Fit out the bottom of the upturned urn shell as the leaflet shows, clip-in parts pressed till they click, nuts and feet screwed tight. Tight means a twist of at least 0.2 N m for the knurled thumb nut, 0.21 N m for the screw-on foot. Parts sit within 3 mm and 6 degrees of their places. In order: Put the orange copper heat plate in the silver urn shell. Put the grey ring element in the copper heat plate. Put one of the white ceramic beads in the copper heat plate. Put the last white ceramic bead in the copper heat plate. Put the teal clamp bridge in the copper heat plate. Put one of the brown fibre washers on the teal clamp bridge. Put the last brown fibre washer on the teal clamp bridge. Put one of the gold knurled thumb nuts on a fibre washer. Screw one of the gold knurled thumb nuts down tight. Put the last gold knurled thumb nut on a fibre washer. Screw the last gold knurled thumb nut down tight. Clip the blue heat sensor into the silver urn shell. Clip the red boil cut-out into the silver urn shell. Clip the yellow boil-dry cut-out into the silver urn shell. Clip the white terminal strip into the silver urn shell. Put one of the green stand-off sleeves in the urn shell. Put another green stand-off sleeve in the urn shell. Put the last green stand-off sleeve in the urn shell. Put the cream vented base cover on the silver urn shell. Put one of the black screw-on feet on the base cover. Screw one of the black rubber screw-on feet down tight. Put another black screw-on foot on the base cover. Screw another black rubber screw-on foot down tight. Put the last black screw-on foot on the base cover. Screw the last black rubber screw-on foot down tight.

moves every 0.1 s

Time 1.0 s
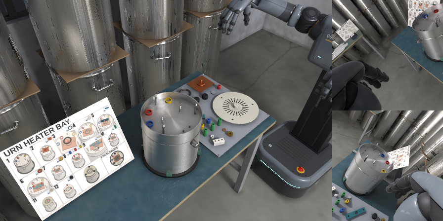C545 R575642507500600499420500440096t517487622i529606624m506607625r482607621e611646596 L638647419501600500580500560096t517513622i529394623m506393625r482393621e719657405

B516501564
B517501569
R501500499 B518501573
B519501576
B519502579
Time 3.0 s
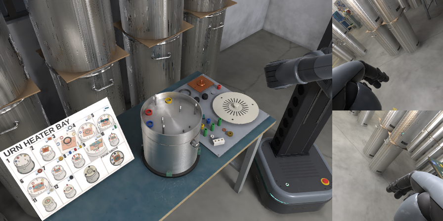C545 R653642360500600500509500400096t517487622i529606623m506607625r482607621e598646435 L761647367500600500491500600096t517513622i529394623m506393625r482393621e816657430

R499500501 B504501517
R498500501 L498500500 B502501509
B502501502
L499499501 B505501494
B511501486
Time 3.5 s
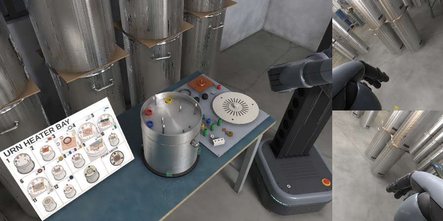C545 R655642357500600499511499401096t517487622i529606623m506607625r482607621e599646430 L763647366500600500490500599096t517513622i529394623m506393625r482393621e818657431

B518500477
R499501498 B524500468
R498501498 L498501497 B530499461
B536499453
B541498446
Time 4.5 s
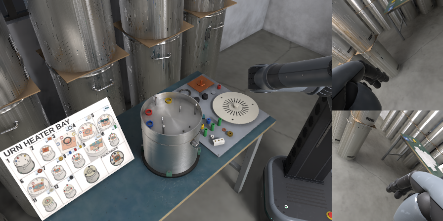C545 R606642340500600499475500403096t517487622i529606623m506607625r482607621e581645429 L710647311500600500526500597096t517513622i529394623m506393625r482393621e788657357

B565494425
B567494421
B569493421
B570493422
B572493421
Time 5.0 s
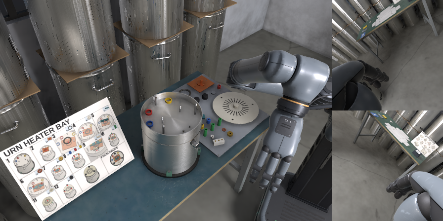C545 R561642342500600500447500415096t517487622i529606623m506607625r482607621e565646434 L651647282500600500554500584096t517513622i529394623m506393625r482393621e740657303

B572493422
B571494424
B571494424
B568494425
B567494425
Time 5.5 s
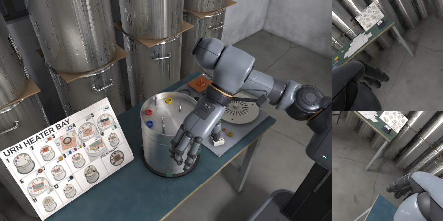C545 R519642355500600500423500436096t517487622i529606623m506607625r482607621e550646442 L586647271501600500577499564096t517513622i529394623m506393625r482393621e677657264

B564494430
B561495434
R501499501 B558495438
B555496442
B551496446
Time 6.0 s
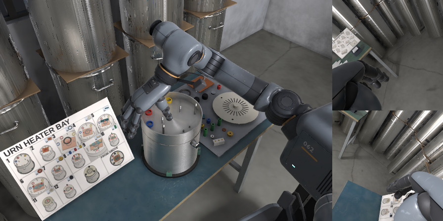C545 R487642377500600500409500458096t517487622i529606623m506607625r482607621e540645453 L530647278501600500591499542096t517513622i529394623m506393625r482393621e615657247

R500500500 L501500501 B545497453
B540497460
L503498500 B536498466
L502499499 B530498473
B524499480
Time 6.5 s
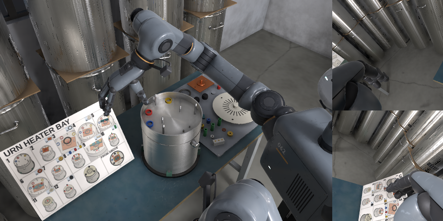C545 R471642395500600500404500473096t517487622i529606623m506607625r482607621e536646462 L497647290501600500596499526096t517513622i529394623m506393625r482393621e573657246

R502499500 B518499486
R502498499 L503499499 B512499492
B506499497
R502499499
L502499500
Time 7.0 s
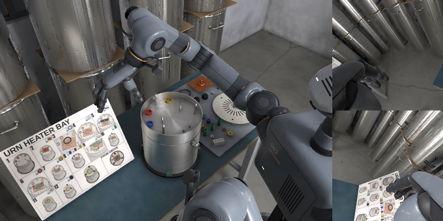C545 R467642396500600500403500475096t517487622i529606623m506607625r482607621e533645462 L492647291501600500597499524096t517513622i529394623m506393625r482393621e564657246

hold
hold
hold
hold
hold
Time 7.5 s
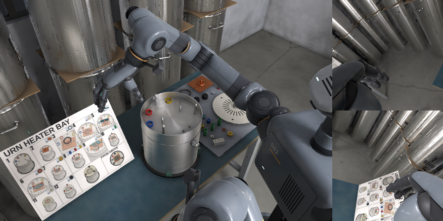C545 R468642397500600500403500475096t517487622i529606623m506607625r482607621e533645463 L492647292501600500597500524096t517513622i529394623m506393625r482393621e564657246

hold
hold
hold
B500500498
B501500492
B501500483
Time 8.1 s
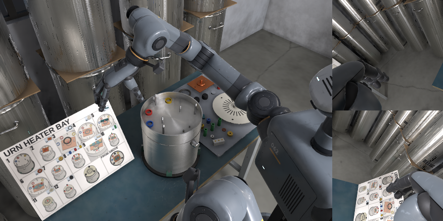C545 R468642398500600500403500476096t517487622i529606623m506607625r482607621e534645463 L491647293500600500597500523096t517513622i529394623m506393625r482393621e562657246

B501500473
R500500502 B502500464
L500500502 B503500456
R500500502 B503500450
B502500444
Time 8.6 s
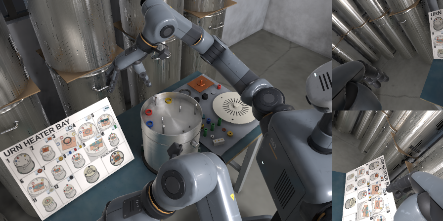C545 R473642419500600500400500491096t517487622i529606623m506607625r482607621e548645474 L481647312501600500600499509096t517513622i529394623m506393625r482393621e545657255

L500499501 B502500438
B503500431
R501500501 B503500427
B503500424
B504500422
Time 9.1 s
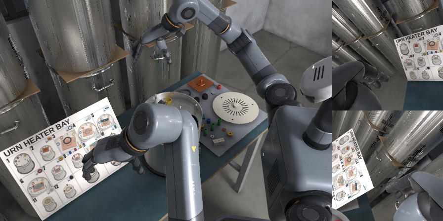C545 R492642455500600500402500517096t517487622i529606623m506607625r482607621e579645488 L470647349501600500598499482096t517513622i529394623m506393625r482393621e517657278

B504499420
B503499420
B503499422
B503499423
B503499425
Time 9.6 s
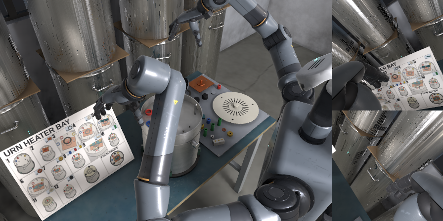C545 R523642488499600500411500546096t517487622i529606623m506607625r482607621e616645493 L471647393500600499588499453096t517513622i529394623m506393625r482393621e493657311

B503499429
B503499435
B502499440
B502499446
B502499453
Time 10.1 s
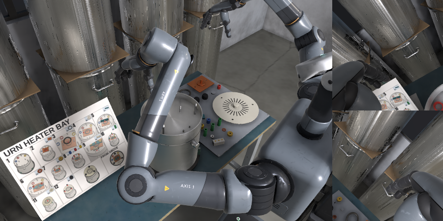C545 R555642506499600500425500567096t517487622i529606623m506607625r482607621e646646489 L481647427500600499574499433096t517513622i529394623m506393625r482393621e483657342

L500500499 B501499461
B501499469
L499500498 B500499477
R499499499 B500499486
R498499499 L499500498
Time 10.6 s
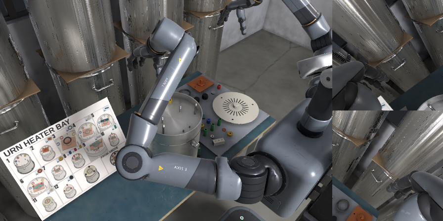C545 R570642512499600500433500574096t517487622i529606623m506607625r482607621e658645484 L488647441500600499567499425096t517513622i529394623m506393625r482393621e481657356

R498500499
hold
hold
hold
B500500500
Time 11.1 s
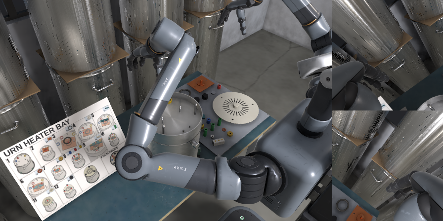C545 R569642511499600500433500574096t517487622i529606623m506607625r482607621e658646484 L488647441500600499567500425096t517513622i529394623m506393625r482393621e481657356

Rr500498500
Rr502475501
Rr505445485
Rr505440460
Rr503460446
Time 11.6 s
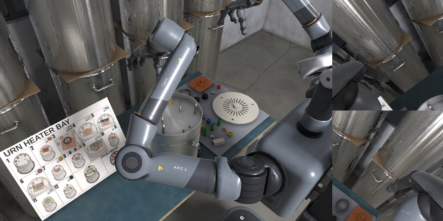C545 R569642511499600500433500574096t517487622i529606623m506607625r487546596e658646484 L488647441500600499567500425096t517513622i529394623m506393625r482393621e481657356

Rr501485463
Rr500497485
Rr500500495
Rt500503501i500497501m500497500 Lt500497501i500503501m500503500r500503500
R500498500t500508502i499492501m500491500r500501497 L500498500t500492502i499508501m500509500r501509500e500496498
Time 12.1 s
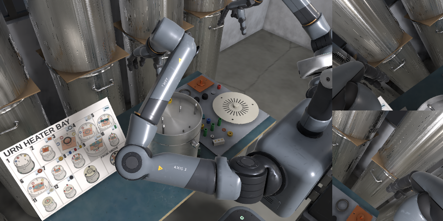C545 R569642511499600500433500574096t517488622i529604624m506605625r487540568e658645484 L488647441500600499567499425096t517511622i529396624m506395625r482395621e481657356

R500497500t500512502i499489501m500488500 L500497500t500489501i499511501m500512500r501512500e500492496
Rt500510501i499488500m500488500 Lt500489501i499512500m500512500r501512500
Rt500511500i499489500m500488500 Lt500488500i499511500m500512500r501512500
Rt500510500i499488500m500488500 Lt500489500i499512500m500512500r501512500
Rt500510500i499488500m500488500 Lt500489500i499512500m500512500r501512500
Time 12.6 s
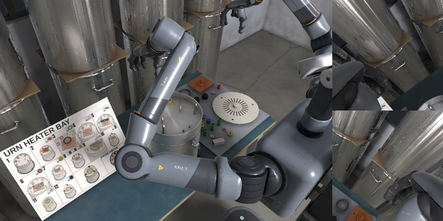C545 R569641512500600500433500574064t517505624i527585625m506586625r487540567e658645484 L488646441500600499567499425063t517494624i527415625m506414625r484414621e481655355

R500499500t500511500i499489500m500488500 L500499500t500489500i499512500m500512500r501512500
R500494499t500510500i499488500m500488500e500495500 L500495499t500490500i499512500m500512500r501512500e500495500
R500487499t500509500i499488500m500488500e500487500 L500487499t500490500i499512500m500512500r501512500e500487500
R500480500t500509500i499495500m500495500e500480500 L500479500t500491500i499511500m500512500r501511500e500480501
R500475500t500510500i500496500m500495500e498477500 L501474500t500490500i499506500m500505500r500505500e500476502
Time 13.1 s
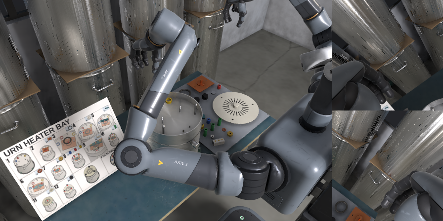C545 R569634511500600500433500574035t517519624i526570625m506571625r487540567e657640485 L487639441500600499567500425030t517479624i525433625m506432625r486432621e481650355

R500474500t500503499i500496499m500497499r500500499e497478500 L501475500t500494500i500501500m500502500r500504500e500477502
R500479500t501511497i499491498m500491498r500500497e499481500 L500480500t500495499i500505499m500503499e500481501
R500482500t500502500i500499500m500499500r500499500e500482500 L500482500t501487496i499510497m500507498e500482500
R500482500t500506499i500499500m500499500r500499500e501482500 L500482500t500497500i500501500m500502500e500482499
R501482499t500512497i500496499m500496498r500500498e501481500 L500482499t500495499i500501500m500501500e500482499
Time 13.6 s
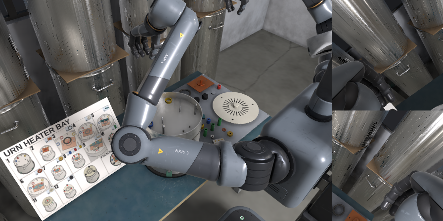C545 R569623512499600500433500574022t517528623i525566624m506566624r487540566e657629485 L488628441500600499567500425014t517468622i525439624m506437624r486434621e481638356

R501485499t499498501i500502501m500502501r500501501e503482500 L500485499t499505502i500495502m500498501e499483498
R500492500e503488499 L500492500t499503501e499489498
hold
Ri500502500r500500501 Lt500501500i500499500
hold
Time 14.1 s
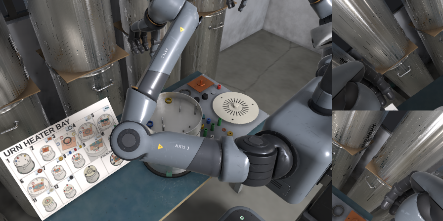C545 R569620512500600500433500574026t516525624i525568625m506568625r487541567e658624484 L488625441500600499567499425019t517471623i525435625m506435624r486434621e481634355

hold
hold
R500500499
R496502497498500502500
R492504494494501504500
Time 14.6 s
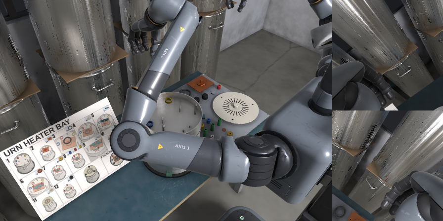C545 R568621510497600498433500574026t516525624i525568625m506568625r487540567e658624484 L488625441500600499567500425020t517471623i525435625m506435624r486434621e481634355

R488505491491501506500e499502501
R483506488487502508500e499502501
R479508484483503510500e499503501
R476508481479504512500e500505501
R474506478475506513500e498506502
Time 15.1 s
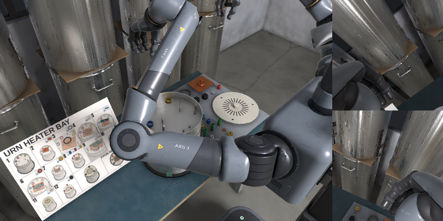C545 R556624501478592468437512576026t516525624i525568625m506568625r487540567e656626485 L488625441500600499567500425020t517471623i525435625m506435624r486434621e481634355

R473503477470508513500e498507502
R471500477464511513500e497507502
R471496480459513513500e498509502
R471492484454515512500e498509502
R471489492449518509500e498509502
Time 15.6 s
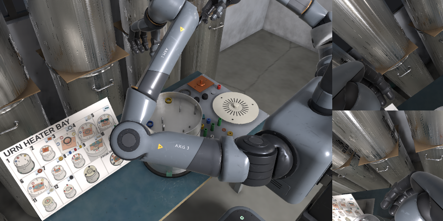C545 R539621489448540425447554566026t516525624i525568625m506568625r487540567e655630487 L488625441500600499567500425020t517471623i525435625m506435624r486434621e481634355

R472487501444520507500e495512503
R473488513440522504500e498513502
R475492526437523501500e497513502
R477499540433524499500e497512501
R480511551430524496500e498511501
